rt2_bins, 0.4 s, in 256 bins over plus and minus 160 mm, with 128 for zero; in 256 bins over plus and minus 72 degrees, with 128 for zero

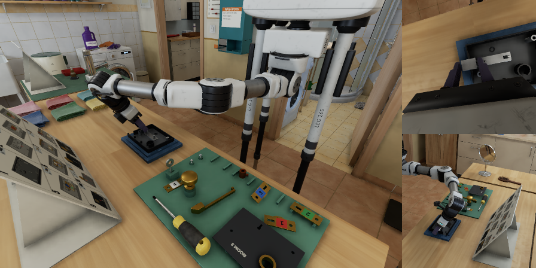R 604 -424 39, -46 10 -88, 21 98 0, 39. Base. Camera 1050 165 435, -70 -48 -52, -56 83 -1

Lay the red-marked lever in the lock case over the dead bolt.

0 130 143 151 128 128 137 156 128 128 128
